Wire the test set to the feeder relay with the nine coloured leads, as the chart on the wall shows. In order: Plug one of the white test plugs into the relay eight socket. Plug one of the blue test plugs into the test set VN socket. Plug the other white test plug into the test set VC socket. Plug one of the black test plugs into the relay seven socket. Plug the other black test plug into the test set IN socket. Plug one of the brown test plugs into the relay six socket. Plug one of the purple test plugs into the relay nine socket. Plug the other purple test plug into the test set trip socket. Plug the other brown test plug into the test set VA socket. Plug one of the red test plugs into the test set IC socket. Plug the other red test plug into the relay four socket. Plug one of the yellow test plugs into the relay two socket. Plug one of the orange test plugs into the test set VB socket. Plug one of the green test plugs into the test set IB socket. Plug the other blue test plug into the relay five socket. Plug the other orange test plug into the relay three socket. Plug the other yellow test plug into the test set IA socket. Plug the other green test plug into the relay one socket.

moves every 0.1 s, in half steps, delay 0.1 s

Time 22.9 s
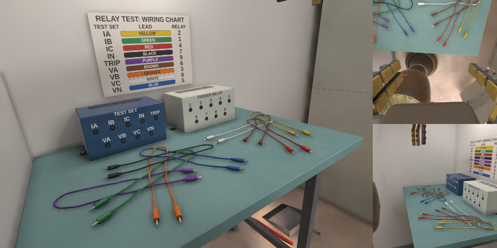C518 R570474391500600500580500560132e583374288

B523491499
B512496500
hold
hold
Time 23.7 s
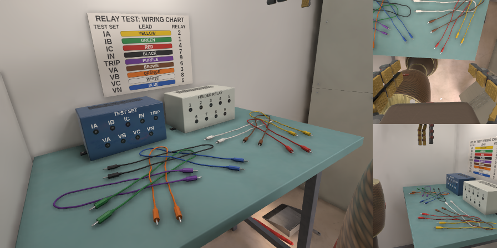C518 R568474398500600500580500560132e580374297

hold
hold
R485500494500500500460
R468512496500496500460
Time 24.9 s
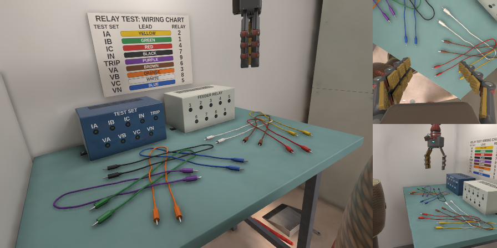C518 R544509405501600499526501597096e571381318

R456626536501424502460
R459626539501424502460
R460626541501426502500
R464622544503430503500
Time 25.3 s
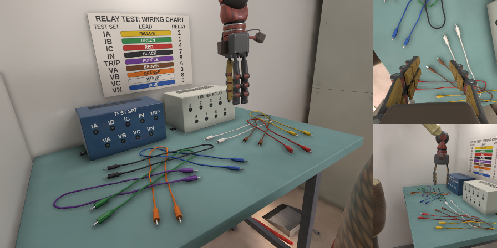C518 R535535412501600499475501597059e562393336

R469610540503446503500
R476590535504466501500
R483562525502484501500
R490538516
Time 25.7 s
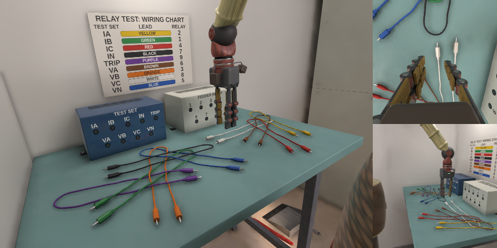C518 R529556420501600500445501584042e555408351

R497516505501498502500
hold
hold
hold
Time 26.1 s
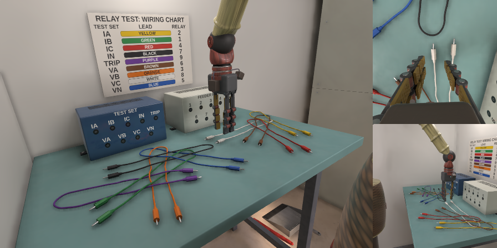C518 R528560422500600500444500583042e554412355

hold
hold
hold
R501494496
hold
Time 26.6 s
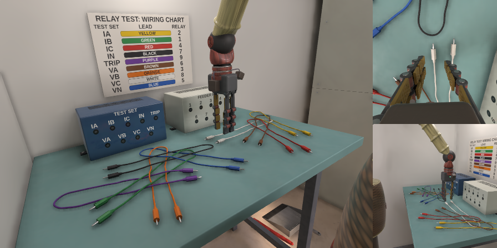C518 R528560422500600500444500583042e554412355

hold
R501496498
hold
hold
R501520496500498500480
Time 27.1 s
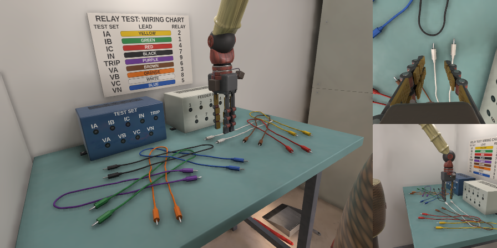C518 R528560422500600500444500583042e554412354

R500542494
R500548492
R499530496502500499500
R501514498
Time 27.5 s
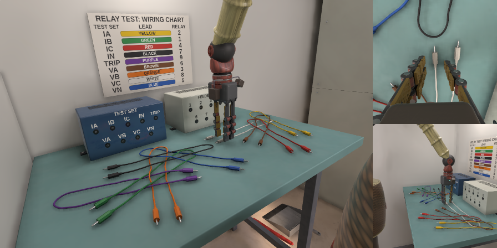C518 R528568421500600500443500582037e553416357

R501508496
R502504499
hold
R501500498
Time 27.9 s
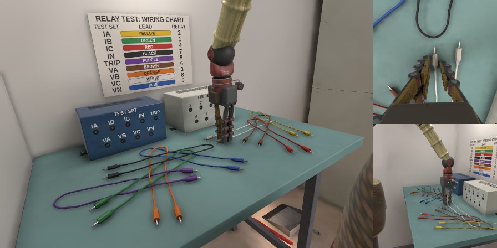C518 R528570421501600500443500582022e552418358

R501498498500500500478
hold
hold
hold
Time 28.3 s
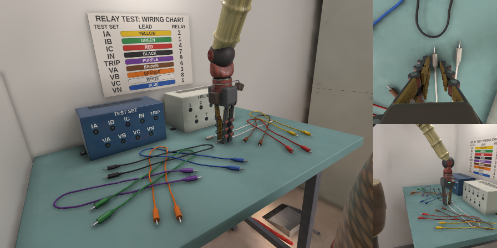C518 R528570421501600500443500582022e552418358

hold
hold
hold
hold
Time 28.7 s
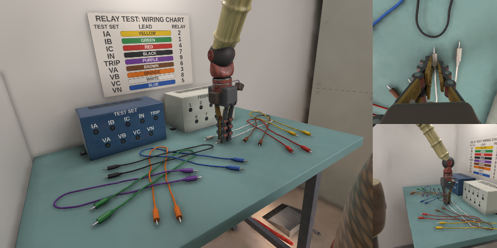C518 R528570421501600500443500582011e552418358

hold
hold
R506494502
R513494507
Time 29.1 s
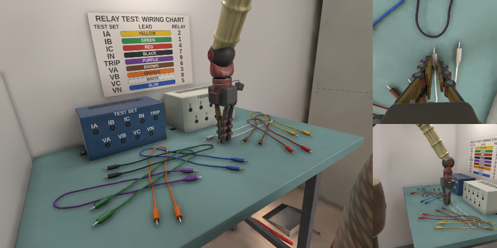C518 R528570421501600500443500582011e552418358

R519492513
R523490514
R520480511
R514470508
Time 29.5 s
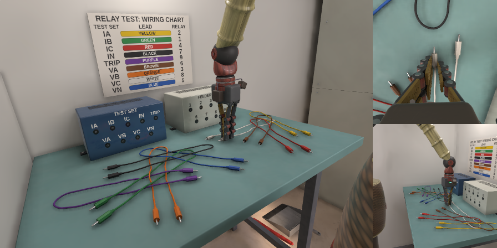C518 R532569424500600500443500582011e554418359

R507458504500502500500
R505452505500508500500
R506446516500530500500
R511446528500554500500
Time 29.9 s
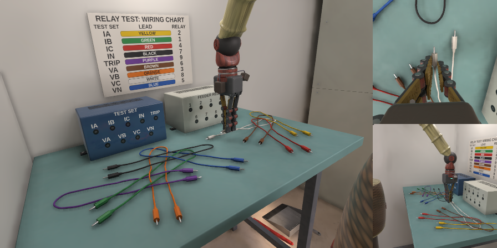C518 R533562425500600500445500583011e556414357

R514454535500568500500
R513462536500572500500
R513470536500572500500
R512474540500572500500
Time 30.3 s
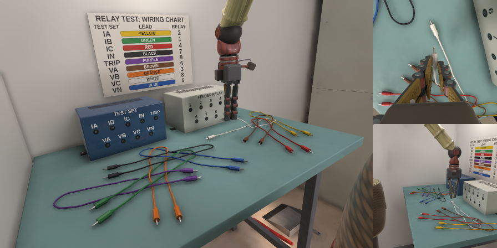C518 R536553433500600500490500599011e559412357

R509480544500572500500
R509486546500574500500
R505496545502572499500
R503504546502572499500
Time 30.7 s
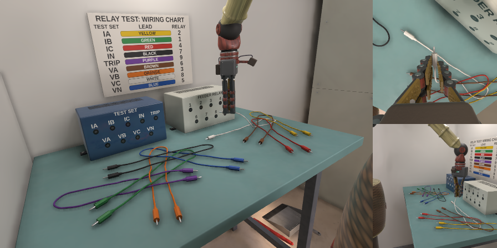C518 R538550442500600500539500592011e560414360

R499514543502572501500
R495520542502570501500
R492530539502556501500
R489536536502540501500
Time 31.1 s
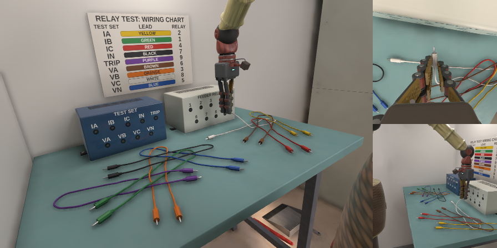C518 R538554451501600500577500563011e560421366

R489534528502522501500
R489524518
R495510505
hold
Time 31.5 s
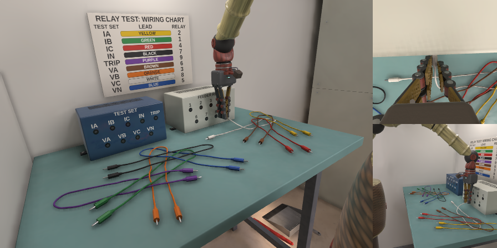C518 R536561457500600500585500552011e558430372

hold
hold
hold
R495502503498500499500
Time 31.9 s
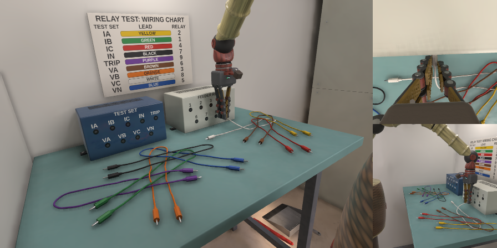C518 R536561457500600500585499552011e558430372

R490504508
R490504508
R495498505
R498494501
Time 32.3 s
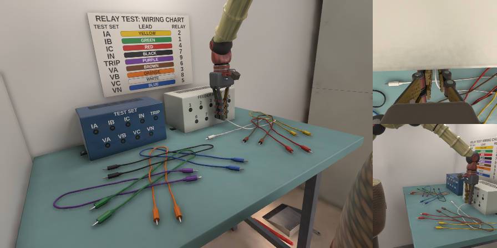C518 R534562459501600499585500552011e557433373

R497494503
R494494507
R492496508502500501500
R490494514
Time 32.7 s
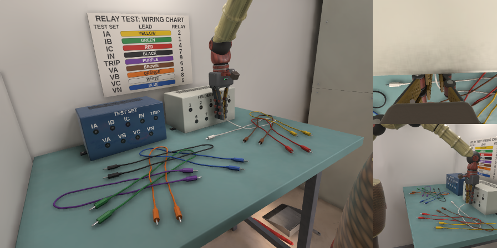C518 R533562459501600499585500552011e557434374

R490492516504502501500
R490492516506502502500
R489490518
R489490520507500504500
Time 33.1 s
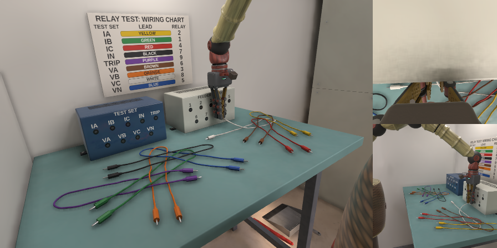C518 R533562461501600500586500552011e556435375

R488488522507500504500
R492488516
R492488514
R496492507504500501500
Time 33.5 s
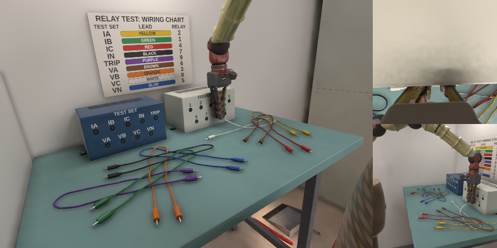C518 R532562462500600500585500552011e556437375

R500494500502500501500
R501496496500500500500
R503496495
hold
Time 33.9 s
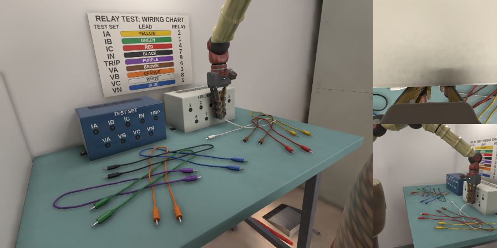C518 R532562462500600499585500552011e556436375

hold
hold
R502496494500500500511
hold
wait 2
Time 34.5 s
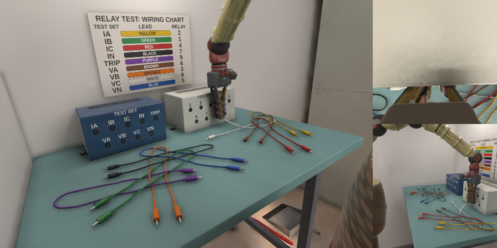C518 R532562462500600499585500552011e556435375

hold
R501496496
hold
hold
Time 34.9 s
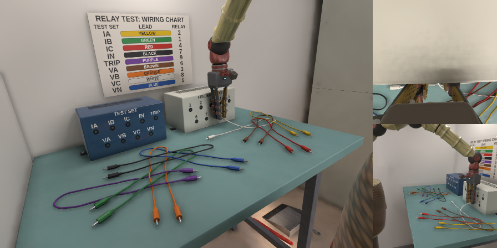C518 R533562461500600499585500552022e556435375

R503484488
R509464473
R512442445500512500520
R512432412500534500500
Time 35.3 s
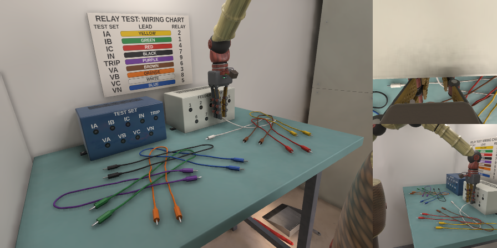C518 R533560460500600499585500552022e557432373

R508438397500556500500
R501456399500572500500
R494472410498582499500
R493482416496584499500
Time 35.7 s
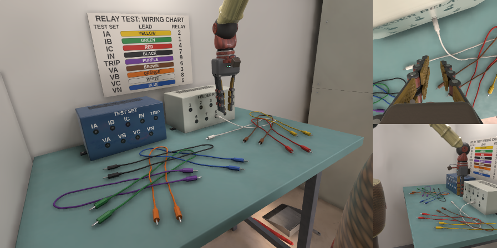C518 R535548442499600500598500521027e559414360

R491484415498584499500
R490486411498584499500
R490486411500584500500
R490490411498584499500
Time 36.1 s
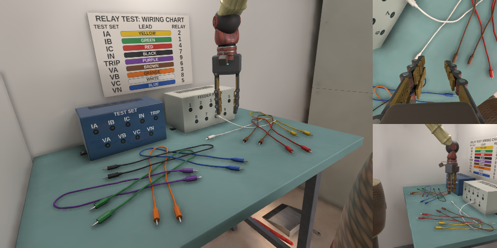C518 R533545425500600500593500464042e558405350

R488496412498582499500
R487500414498582499500
R485502414500584500500
R487504414500584500500
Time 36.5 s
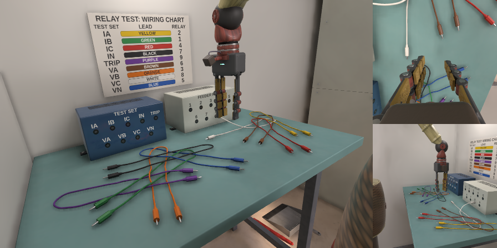C518 R530545408500600500559500419042e558399340

R485508414500584500500
R487512416498584501500
R487522416498582501500
R487532416498580499500
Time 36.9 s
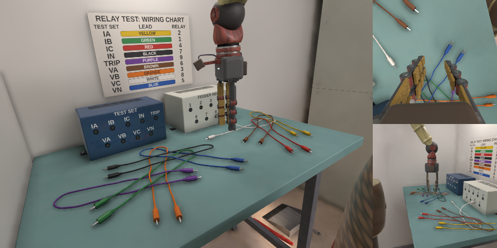C518 R527547391500600501505501400042e556395331

R487542422500568500500
R489548439500548500500
R494546461499528502500
R498534483
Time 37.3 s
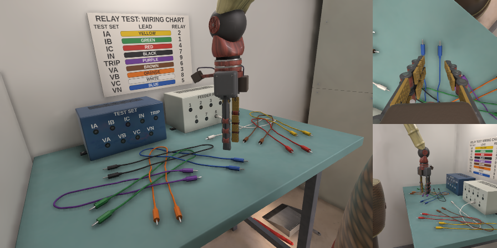C518 R524555376501600500460501408042e553396328

R502520494
R502506499500500500500
hold
hold
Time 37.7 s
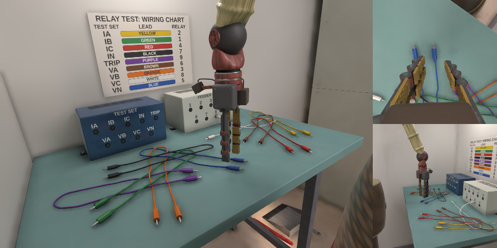C518 R523561374500600500455500411042e550399330

hold
hold
hold
R504496501
hold
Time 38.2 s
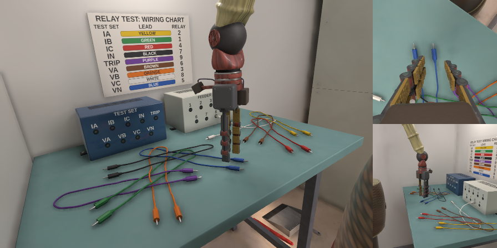C518 R523560374500600500455500411042e550399330

R504496501
hold
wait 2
R502522499499494502480
R503544497499488502500
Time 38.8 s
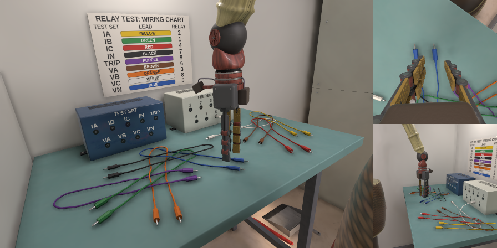C518 R523560374500600500455500411042e551399330

R503548495
R502530499
R502514501
R502508499
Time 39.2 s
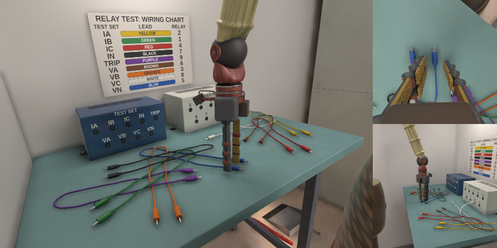C518 R523568374500600500460499408033e548404335

R502504499
R502502499
hold
hold
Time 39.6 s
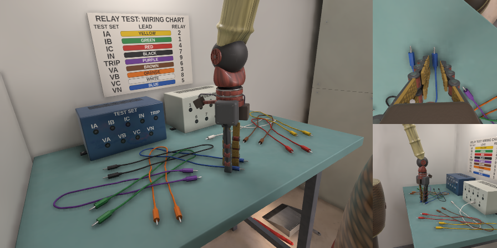C518 R524570374500600500460500408022e548405336

R502498499500498500478
hold
R501498498500500500500
R500496500
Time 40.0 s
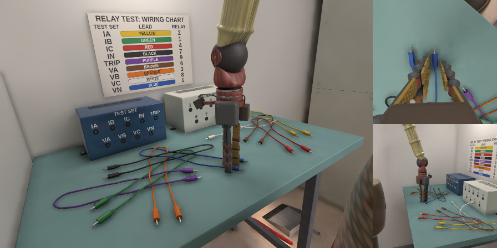C518 R524570374500600500461500408022e547405336

hold
hold
hold
hold
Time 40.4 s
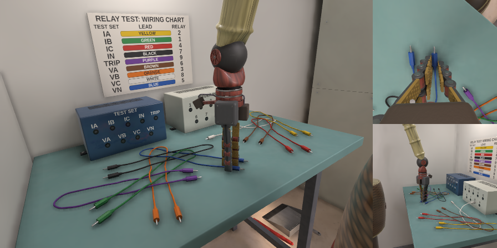C518 R523570374500600500460500408012e547405336

hold
hold
hold
hold
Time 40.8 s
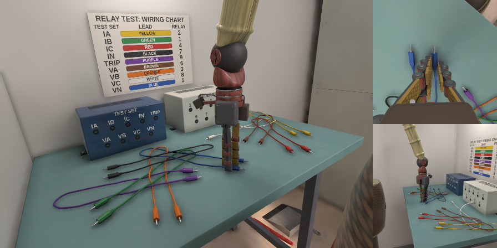C518 R523570374500600500460500408011e547405336

R498480501
R490462506500494500500
R471438517500474500500
R452430525500450500500
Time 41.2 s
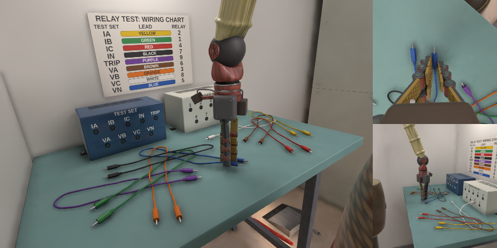C518 R522566375500600500463500407011e548403334

R443432531500432500500
R444446531500424500500
R449458530499420502500
R449462530499420502500
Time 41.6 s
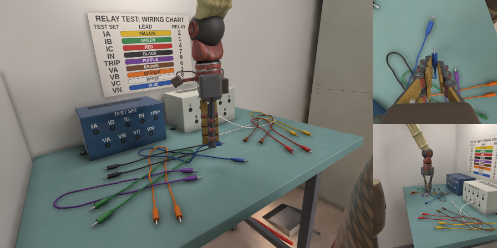C518 R511554381500600500509500400011e547399330

R449464530499420502500
R448468532500420500500
R447472536500420500500
R445478537499420502500
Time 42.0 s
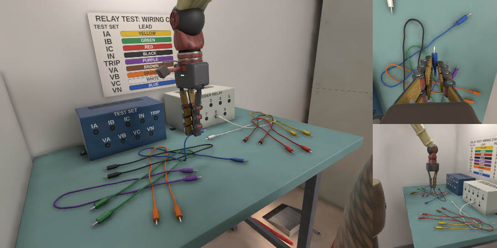C518 R500548388500600500560500420011e544399331

R444484539501420502500
R446490542501422502500
R448498542499422502500
R447502544499420502500
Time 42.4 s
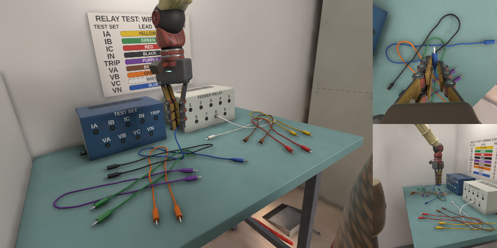C518 R489546396500600500593500463011e538403335

R452512543502420501500
R453518546501420502500
R455528546501420502500
R458538549501424502500
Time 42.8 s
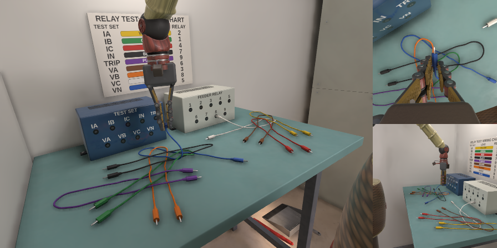C518 R478549405500600499598500517011e532410341

R462546550502442501500
R467548547502462501500
R476540535
R486526523501494502500
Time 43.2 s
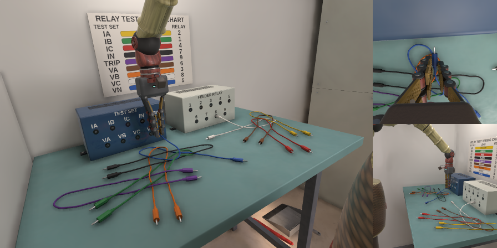C518 R471559415501600499586500552011e525423349

R495510511
hold
hold
R504498499
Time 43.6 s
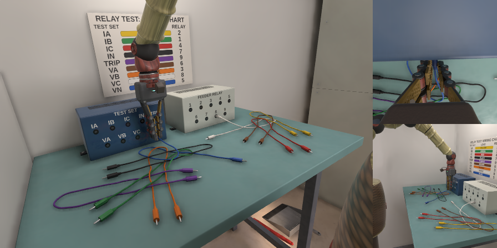C518 R469561417500600500585500552011e523427351

hold
hold
R499498502500498500500
R497500505
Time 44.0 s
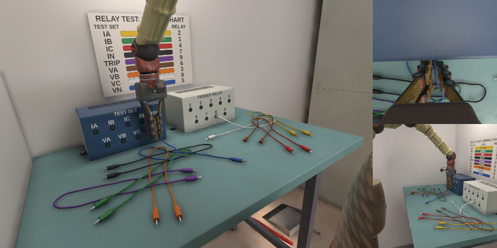C518 R469562417500600500585500552011e523427352

R496500507502498501500
R496498507
R498494506
R498494506
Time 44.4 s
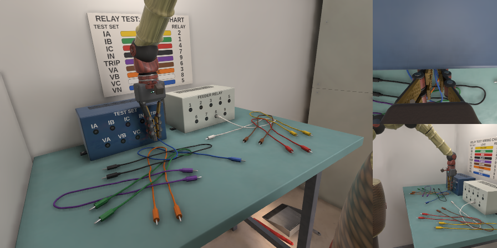C518 R468562418500600500585500553011e523429352

R498496508
R495496511
R494494515501500502500
R492494516
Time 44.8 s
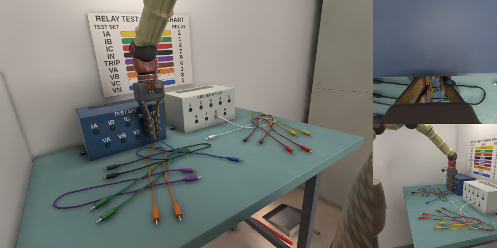C518 R467562420500600500585500553011e522430353

R492492516503500503500
R492492516505500503500
R492490516
R492490514505500505500
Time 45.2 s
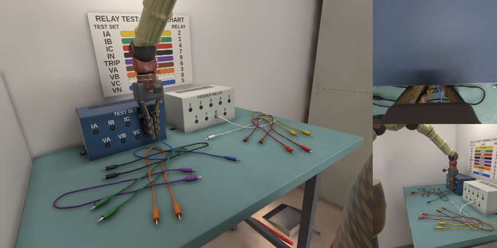C518 R466562422500600501585500553011e522432354

R492488516
R492490514
R496492507504500501500
R502496501501500498500
